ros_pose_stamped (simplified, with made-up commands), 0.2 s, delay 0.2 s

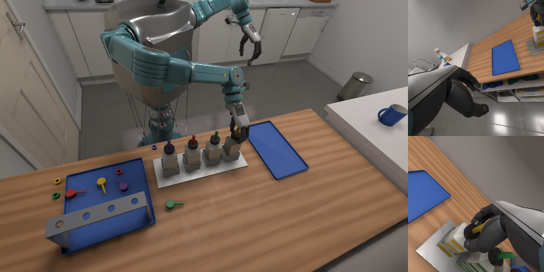R 579 -154 155, 0 -1 -100, 85 -53 0, 41, tips 14 18 124, 24 75 126, 6 74 125. L 402 238 279, 0 0 -100, -100 1 0, 46, tips 15 -16 124, 23 -77 125, 6 -77 126. Base. Camera 719 -676 710, -32 59 -75, 82 57 10
right_pose: {position: {x: 0.5786, y: -0.1536, z: 0.1554}, orientation: {x: 0.875, y: 0.484, z: -0.004, w: 0.003}}
right_gripper: {position: 0.0413}
right_thumb: {thumb_x: 0.0144, thumb_y: 0.0181, thumb_z: 0.1244}
right_index: {index_x: 0.0243, index_y: 0.0748, index_z: 0.1255}
right_middle: {middle_x: 0.0061, middle_y: 0.0741, middle_z: 0.1249}
left_pose: {position: {x: 0.4017, y: 0.2377, z: 0.2791}, orientation: {x: 0.704, y: -0.710, z: 0.003, w: 0.001}}
left_gripper: {position: 0.0455}
left_thumb: {thumb_x: 0.0150, thumb_y: -0.0165, thumb_z: 0.1244}
left_index: {index_x: 0.0234, index_y: -0.0769, index_z: 0.1253}
left_middle: {middle_x: 0.0062, middle_y: -0.0772, middle_z: 0.1256}
base: {forward: 0.0000, left: 0.0000, turn_left: 0.000}

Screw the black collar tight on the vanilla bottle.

right_pose: {position: {x: 0.5783, y: -0.1529, z: 0.1551}, orientation: {x: 0.623, y: 0.782, z: -0.003, w: 0.001}}
right_gripper: {position: 0.0332}
right_thumb: {thumb_x: 0.0147, thumb_y: 0.0231, thumb_z: 0.1244}
right_index: {index_x: 0.0233, index_y: 0.0694, index_z: 0.1255}
right_middle: {middle_x: 0.0061, middle_y: 0.0712, middle_z: 0.1250}
left_pose: {position: {x: 0.4016, y: 0.2378, z: 0.2785}, orientation: {x: 0.704, y: -0.710, z: 0.002, w: 0.000}}
left_gripper: {position: 0.0452}
left_thumb: {thumb_x: 0.0152, thumb_y: -0.0162, thumb_z: 0.1244}
left_index: {index_x: 0.0234, index_y: -0.0771, index_z: 0.1254}
left_middle: {middle_x: 0.0062, middle_y: -0.0772, middle_z: 0.1255}
base: {forward: 0.0000, left: 0.0001, turn_left: 0.000}
